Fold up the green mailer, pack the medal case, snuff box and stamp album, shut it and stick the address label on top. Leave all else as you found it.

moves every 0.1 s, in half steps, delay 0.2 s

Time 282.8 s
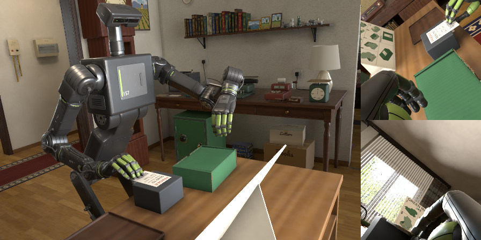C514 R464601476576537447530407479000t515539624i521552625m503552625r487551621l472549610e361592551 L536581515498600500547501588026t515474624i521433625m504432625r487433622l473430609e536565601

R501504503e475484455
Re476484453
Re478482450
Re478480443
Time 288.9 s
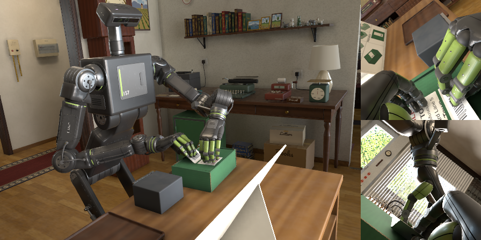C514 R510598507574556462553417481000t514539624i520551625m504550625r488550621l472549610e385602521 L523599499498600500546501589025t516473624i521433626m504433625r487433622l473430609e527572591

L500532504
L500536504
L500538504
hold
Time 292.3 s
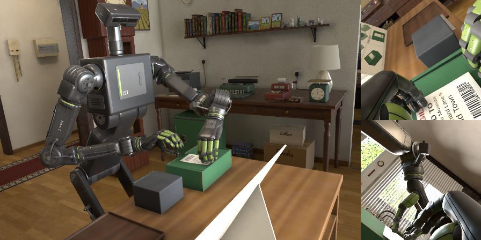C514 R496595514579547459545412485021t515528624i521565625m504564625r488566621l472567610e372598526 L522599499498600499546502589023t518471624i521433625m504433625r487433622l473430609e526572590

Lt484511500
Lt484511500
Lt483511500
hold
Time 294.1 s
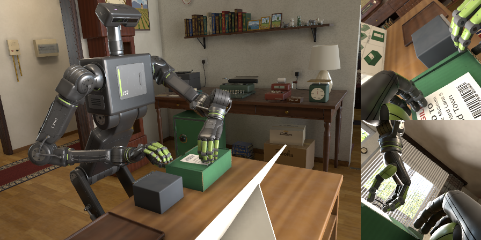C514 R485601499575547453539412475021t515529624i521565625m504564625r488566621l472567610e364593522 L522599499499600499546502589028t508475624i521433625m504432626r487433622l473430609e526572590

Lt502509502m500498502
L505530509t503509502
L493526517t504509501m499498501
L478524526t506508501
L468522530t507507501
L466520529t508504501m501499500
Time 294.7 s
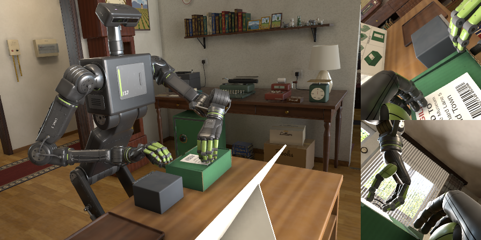C514 R485601499575547453540412475020t515529625i521565625m504564625r488566621l472567610e364593522 L521599500499600499546502589030t509477625i521433625m503431626r487433622l473430609e526572591

L464518528t508502501m501500500
L465516527t506499500
Rt501499500 L463516526t507498500
L466516525t507496500m500501500
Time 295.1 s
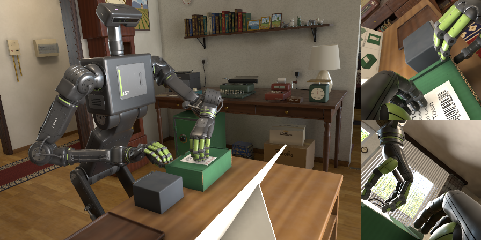C514 R485601499574547453540412475020t514529625i521565625m504564625r488566621l472567610e364593522 L514599505499600499546501589034t513481625i521433625m504431626r487433622l473430609e526576596

L466514525t504496500
L471514523t503496500
L482514512t503497500
L493514506t502497500
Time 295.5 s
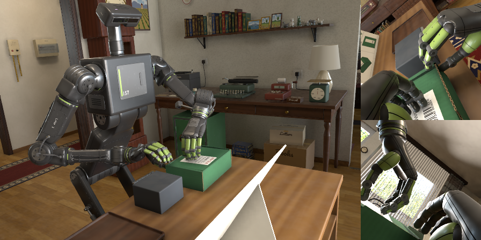C514 R485601499574547453540412475021t515529624i521565625m504564625r488566621l472567610e364593522 L507600510499600499546501589029t516476625i521433625m504433626r487433622l473430609e525579599

hold
Lm500499500
Lt502497499
hold
Rt502491500i500508500m500509500r500508500l500509500 L499508502t502506500i500492500m501492500r500492500l500492500
R499504502t502476499i500520500m500515500r500515501l500520500 L499490502t502520500i500480500m501480499r500481500l500481500
R488500502t502467498i500524500m500521500r500522501l499523499 L500470506499502502500t501529499i500478500m501477500r500482500l500479499
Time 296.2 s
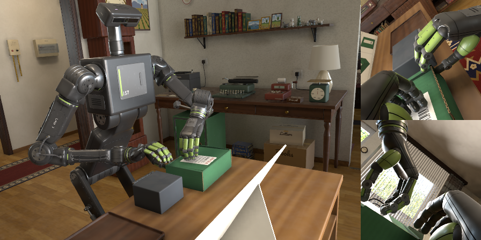C514 R485601499574547453540412475021t515529624i521565625m504564625r488566621l472567610e364593522 L506600511499600500546501589027t516474624i521433625m504432625r487433622l473430609e524580600

R468488500t500479499m500517500r500518500l500515498 L499452519497506501500t498519499m500482499r500486500
R450476490t498494500m500512500e454460474 L500448537500508500500t497506499m499494500r500492500
R439468479t498503501m500505500l501502499 L506448559500508500500
R438462467 L511452572500506500500
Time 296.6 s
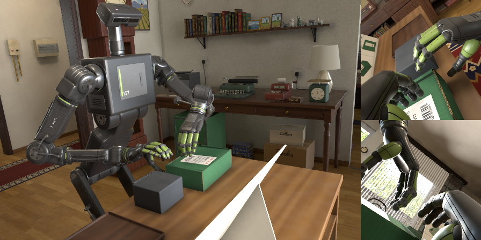C514 R482601499574547453540412475073t517499623i521589626m504585626r488587622l472591609e361590521 L506594512498600499548502588074t517499624i521411626m505409625r487413622l473409609e526578600

R445462466t500502500 L519458579
R455466468 L526462582
R464470467501502503500 L534468586
R472472469 L538476585
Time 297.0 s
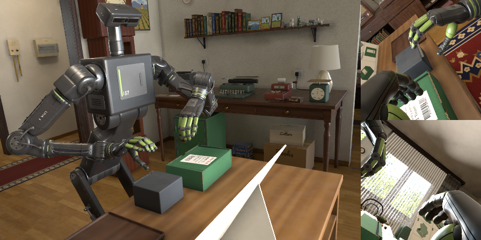C514 R469592492575547453540412475073t515502624i521590625m504590626r487591622l473590609e349577512 L508583526498600499551502586074t515498624i521409625m504409625r487409622l473409609e532576609

R480478470501502503500 L541482582
R489482469 L541488578
R497486475e499472471 L538496566
R501492483501500503500e502482479 L529500549
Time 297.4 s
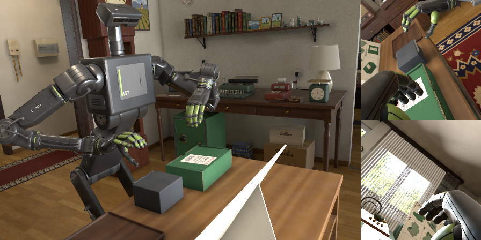C514 R463586485574549453541413473073t515503624i521590625m504590626r487591622l473590609e344565506 L516576544498600499551502586074t515498624i521409625m504409625r487409622l473409609e536573625

R502498490e499492491 L515502526
Re501498498
hold
hold
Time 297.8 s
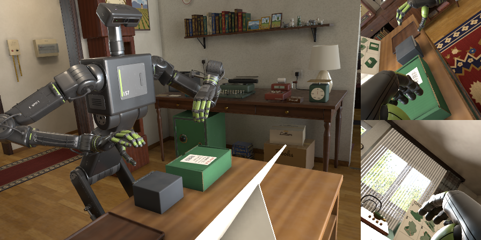C514 R462584481573551454542414473073t515503624i521590625m504590626r487591622l473590609e344561502 L522576555498600499551502586074t515498624i521409625m504409625r487409622l473409609e536571635

R499502502
hold
hold
hold
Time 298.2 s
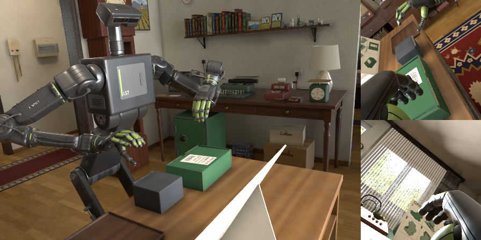C514 R462584481573550453542414473073t515503624i521590625m504590626r487591622l473590609e344561502 L522576555498600499551502586074t515498624i521409625m504409625r487409622l473409609e536571635

hold
hold
hold
hold
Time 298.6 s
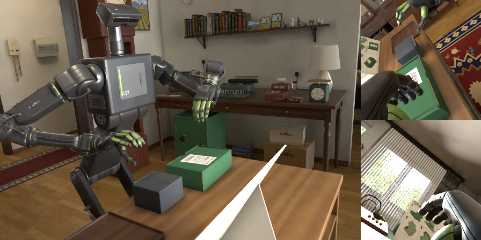C514 R462584481573550453542414473073t515503624i521590625m504590626r487591622l473590609e344561502 L522576555498600499551502586074t515498624i521409625m504409625r487409622l473409609e536571635

hold
hold
hold
hold
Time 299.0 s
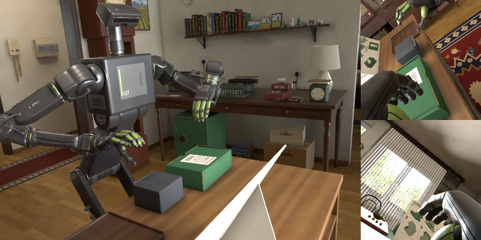C514 R462584481573550453542414473073t515503624i521590625m504590626r487591622l473590609e344561502 L522576555498600499551502586074t515498624i521409625m504409625r487409622l473409609e536571635

done
